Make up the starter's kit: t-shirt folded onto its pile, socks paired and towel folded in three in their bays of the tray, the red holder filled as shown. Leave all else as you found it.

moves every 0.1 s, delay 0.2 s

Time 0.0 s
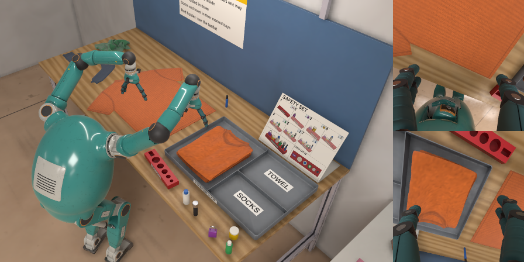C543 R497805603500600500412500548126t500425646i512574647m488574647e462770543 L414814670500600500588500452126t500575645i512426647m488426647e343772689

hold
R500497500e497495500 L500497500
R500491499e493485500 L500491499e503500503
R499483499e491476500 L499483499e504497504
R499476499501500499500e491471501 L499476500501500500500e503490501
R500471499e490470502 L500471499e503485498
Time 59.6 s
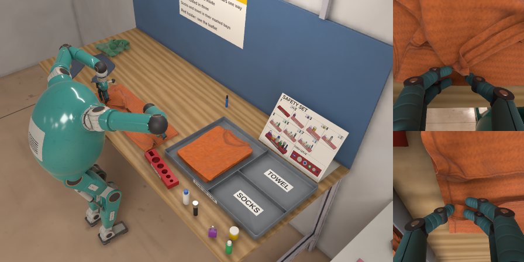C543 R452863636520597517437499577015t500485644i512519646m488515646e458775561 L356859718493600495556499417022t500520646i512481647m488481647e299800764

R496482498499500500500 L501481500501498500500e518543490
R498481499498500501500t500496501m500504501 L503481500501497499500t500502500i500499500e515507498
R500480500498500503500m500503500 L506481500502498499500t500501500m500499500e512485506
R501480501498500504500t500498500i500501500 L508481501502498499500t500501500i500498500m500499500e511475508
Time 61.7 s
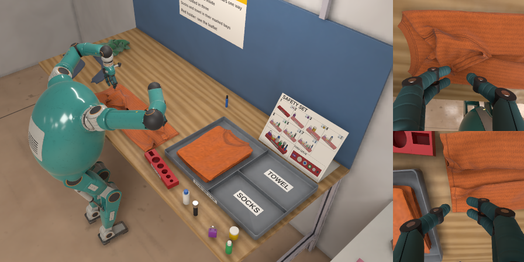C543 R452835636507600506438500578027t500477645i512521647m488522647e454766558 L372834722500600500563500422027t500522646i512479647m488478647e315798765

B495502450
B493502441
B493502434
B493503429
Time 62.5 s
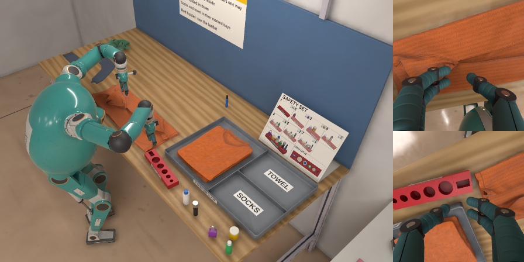C543 R444835595508600504467499594027t500477645i512521647m488522647e419766522 L396834703500600500533500406027t500522646i512479647m488478647e357798762

B492503428
B493502433
B494502439
B495502446
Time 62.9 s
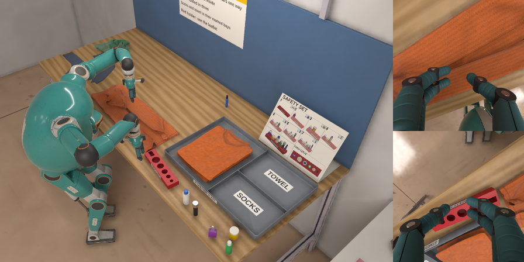C543 R429835570509600501490499599027t500477645i512521647m488522647e389766504 L408834686500600500511500401027t500522646i512479647m488478647e384798753

B495502455
B496502466
B498501477
B499500487
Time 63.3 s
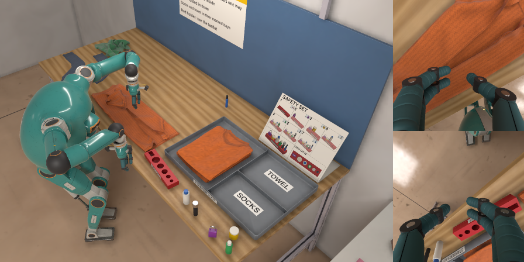C543 R416835554509600500506499600027t500477645i512521647m488522647e365766496 L414834672500600500494500400027t500522646i512479647m488478647e402798742

hold
hold
hold
hold
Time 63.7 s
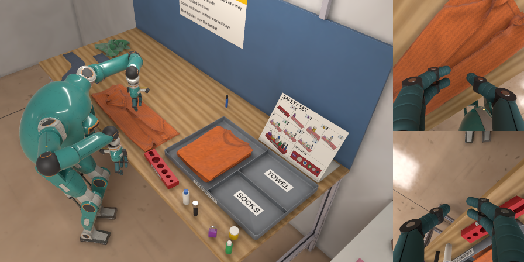C543 R412835550509600499511499599027t500477645i512521647m488522647e358766495 L416834668500600500489500401027t500522646i512479647m488478647e406798738

hold
R503500506500498500500 L504500499500498500500
R505500513500496501500 L509500499500495500500e501494499
R508501521500494501500 L514501499500492500500e500488501
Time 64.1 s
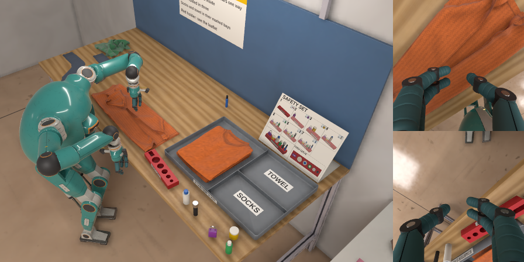C543 R412835551509600499511500599027t500477645i512521647m488522647e359766495 L416834668500600500489500401027t500522646i512479647m488478647e406798738

R510501526500493501500 L518502498500489500500e501487499
R511501530500492502500 L521503497500488500500e503489497
R512502531500491502500 L521504497500488500500e504495496
R511502531500491502500 L522504496500488499500
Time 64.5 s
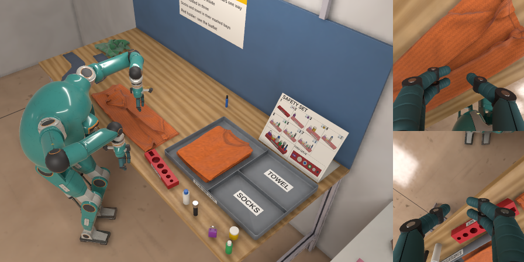C543 R415835559508600500503500600028t500477645i512521647m488522647e367765499 L421834667500600500501500400027t500522646i512479647m488478647e407794738

R511502530500491501500 L522504496500488499500
R510503530500491501500 L522506495500488500500e507499491
R510503530500491502500 L522506494500488499500e506494493
R509504530500491502500 L522506494500488499500e506496492
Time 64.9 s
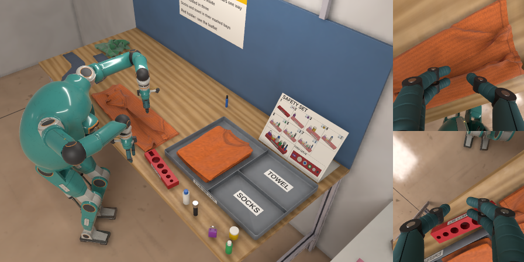C543 R420836572505600500489500599028t500477645i512521647m488522647e381764508 L431836665500600500519501402027t500522646i512479647m488478647e409794735

R508504529500491501500 L522506494500487500500
R508504529500491501500 L523506493499487499500
R508506529500491501500 L522508493499489499500
R508506529501490501500 L523508493500491499500
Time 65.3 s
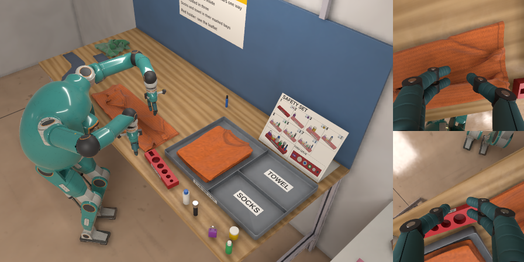C543 R424837586502600500475501597028t500477645i512521647m488522647e393764519 L441839663499600501538501407027t500522646i512479647m488478647e413793731

R507507529501489501500 L523508492500492500500
R506509529500489500500 L523509491500493500500
R506511528500489499500e515506527 L523511490500494499500
R505514528501489499500e513505526 L523512490500494499500
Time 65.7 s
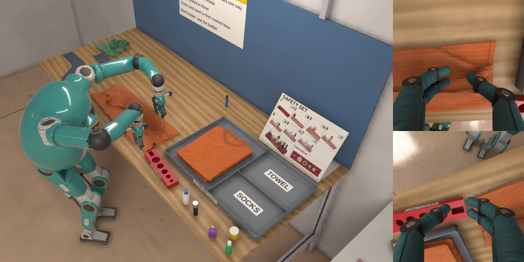C543 R428840599499600500461500592028t500477645i512521647m488522647e401767530 L451842659499600500551500414027t500522646i512479647m488478647e416795725

R505516528501489500500e513510526 L523513490500494499500
R504516525500489500500 L522513490500494499500
R503514522500490499500 L520511490500495499500
R502512517501493499500 L515509493500496500500
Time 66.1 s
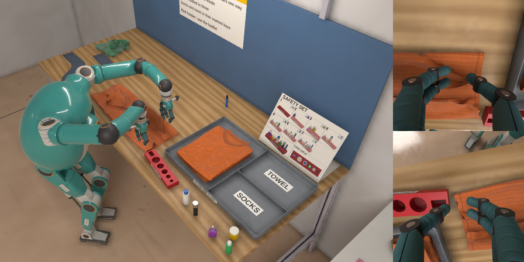C543 R430846611499600500446500584028t500477645i512521647m488522647e408771542 L461848655500600500559500419027t500522646i512479647m488478647e420799717

R501508512501495500500 L510506495500497500500
R501503506 L505503497
hold
R500500500
